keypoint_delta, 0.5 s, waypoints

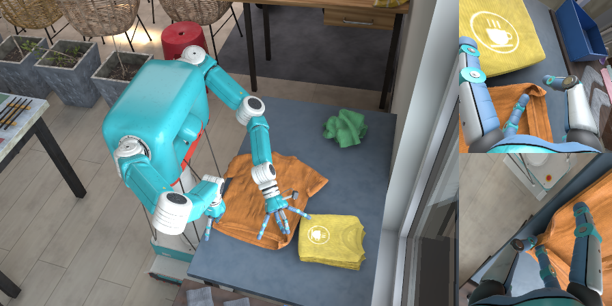R -212 1346 888, -10 99 3, 94 10 -32, 0, tips 0 -5 125, 77 0 121, 0 6 128, -86 0 117. L 43 1311 800, 28 59 -76, 23 -81 -54, 35, tips 0 24 123, 96 0 108, 0 -24 123, -96 0 109. Base. Camera 1369, -9 74 67, 99 12 0

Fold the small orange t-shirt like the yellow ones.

R495500502477497508527503492t500486499i516500490m500514494r491500493 L508455535515533524493527536t500501500i500500500m500499500r500500500 B500500500
